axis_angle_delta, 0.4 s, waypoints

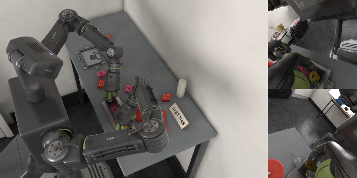R 328 -103 59, 1 0 -100, -92 -38 -1, 20, tips 14 30 123, 25 65 125, 5 65 124, -10 41 57, -21 40 52. L 329 106 57, 0 0 -100, 54 84 0, 21, tips 16 -30 123, 24 -66 125, 6 -66 124, -10 -40 61, -21 -40 55. Base. Camera 78 -719 1116, 27 59 -76, 91 -42 0

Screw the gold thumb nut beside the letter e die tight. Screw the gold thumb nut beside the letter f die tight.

right position: 0.0 -0.3 -0.1; rotation: 0.01 0.00 -1.00 49.1; gripper: 0.5; thumb: 0.6 3.5 -1.6; index: -0.3 -1.7 -0.6; middle: 0.0 -1.6 -0.7; ring: 0.0 0.0 -0.1; little: 0.0 0.1 -0.1
left position: 0.1 -0.2 -0.1; rotation: 0.00 0.00 -1.00 51.8; gripper: 0.6; thumb: 0.3 -3.4 -1.5; index: -0.3 2.0 -0.7; middle: -0.1 1.6 -0.7; ring: 0.0 -0.1 -0.3; little: 0.0 -0.1 -0.3
base: 0.0 0.0 0.0
